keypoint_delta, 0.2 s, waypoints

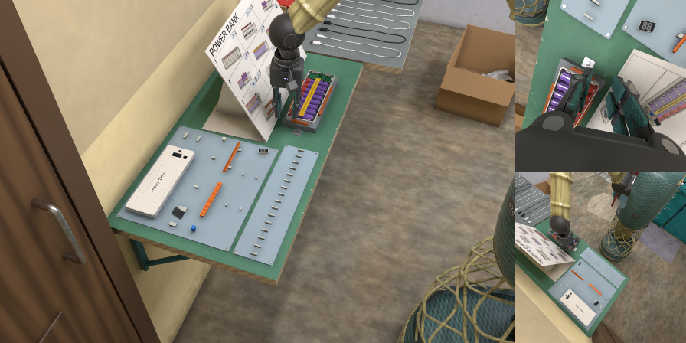R 53 858 1008, 1 100 0, -99 1 16, 34. Camera 926, -2 74 67, 100 3 0

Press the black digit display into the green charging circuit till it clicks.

R477501458498499500497499499
